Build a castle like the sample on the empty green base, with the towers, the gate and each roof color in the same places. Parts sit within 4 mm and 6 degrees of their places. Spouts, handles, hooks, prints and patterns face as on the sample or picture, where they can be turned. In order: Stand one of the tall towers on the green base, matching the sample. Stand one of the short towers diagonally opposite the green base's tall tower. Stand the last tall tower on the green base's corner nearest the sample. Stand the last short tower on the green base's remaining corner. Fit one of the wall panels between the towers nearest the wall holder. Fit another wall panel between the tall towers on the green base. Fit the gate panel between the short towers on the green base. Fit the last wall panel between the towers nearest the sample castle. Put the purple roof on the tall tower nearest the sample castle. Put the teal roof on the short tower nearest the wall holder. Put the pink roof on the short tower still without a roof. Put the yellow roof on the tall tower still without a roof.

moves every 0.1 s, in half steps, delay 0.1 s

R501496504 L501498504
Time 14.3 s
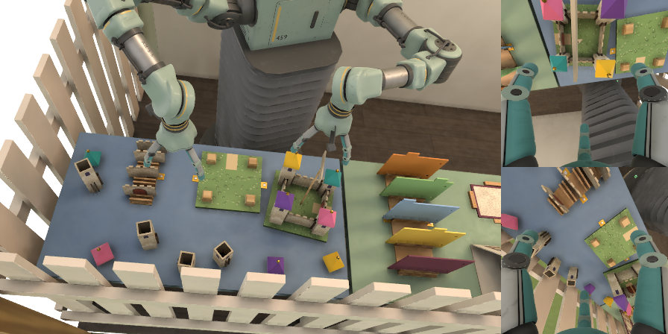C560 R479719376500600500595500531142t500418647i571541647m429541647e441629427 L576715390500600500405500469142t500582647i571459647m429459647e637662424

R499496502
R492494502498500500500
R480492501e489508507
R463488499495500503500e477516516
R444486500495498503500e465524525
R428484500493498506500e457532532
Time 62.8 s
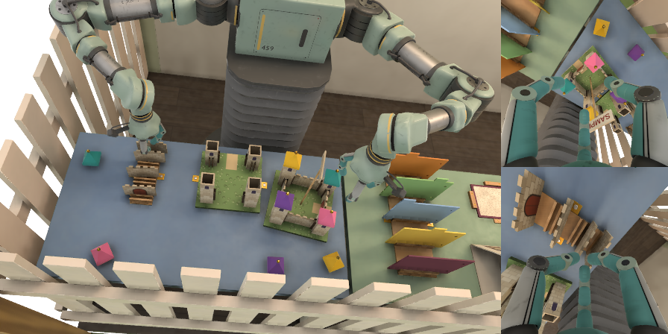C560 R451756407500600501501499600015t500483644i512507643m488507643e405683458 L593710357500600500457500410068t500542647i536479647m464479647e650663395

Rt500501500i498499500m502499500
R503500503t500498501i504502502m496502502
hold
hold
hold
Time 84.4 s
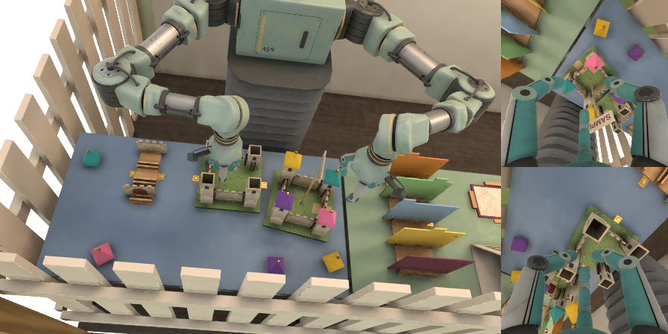C560 R507731375501600494504506600026t500479646i518511646m482510647e443680402 L593710357500600500457500410068t500542647i536479647m464479647e650664396

R368538507504498501500
R363552506504498501500
R361556507504498501500
R361556507504496501500
R361554507
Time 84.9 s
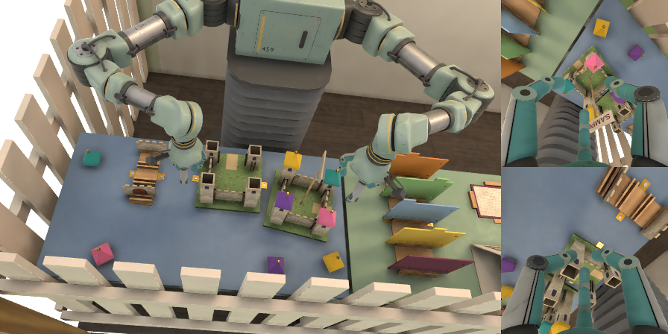C560 R481738375501600497502503600027t500478646i518511646m482511647e426681418 L593710357500600500457500410068t500542647i536479647m464479647e650664396

R363554506502496501500
R368554507
R378554506502498501500
R398554505502498501500
R425552505
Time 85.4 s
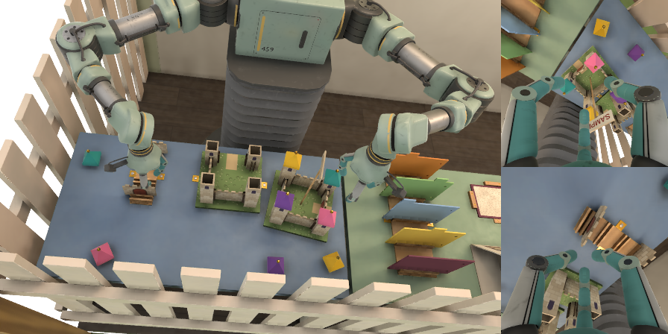C560 R454750376501600500500500600027t500478646i518511646m482511647e415684434 L593710357500600500457500410068t500542647i536479647m464479647e650664396

R457544503
R482534503
R496520501
hold
hold
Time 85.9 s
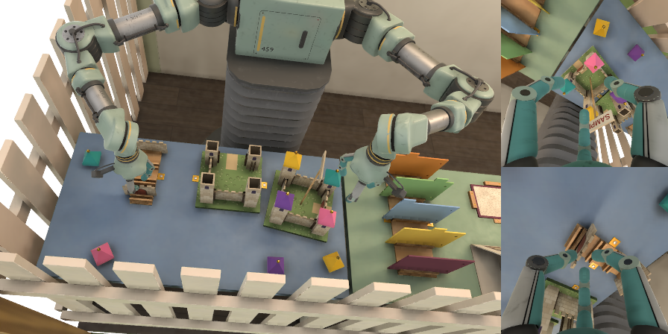C560 R446758376501600500500500600027t500478646i518511646m482511647e413687438 L593710357500600500457500410068t500542647i536479647m464479647e650664395

hold
hold
hold
hold
R505496503
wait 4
R502504501
R502514501500500502500
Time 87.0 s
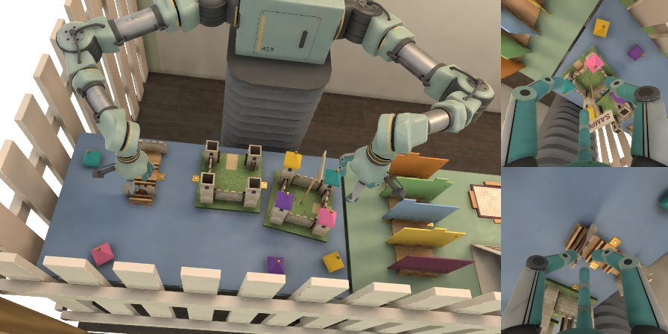C560 R447758376500600500500500600027t500478646i518511646m482511647e413687438 L593710357500600500457500410068t500542647i536479647m464479647e650664395

R502528501
R502536501
R502534501
R502526501t500504500i497498500m504498500
R500514502i496498500
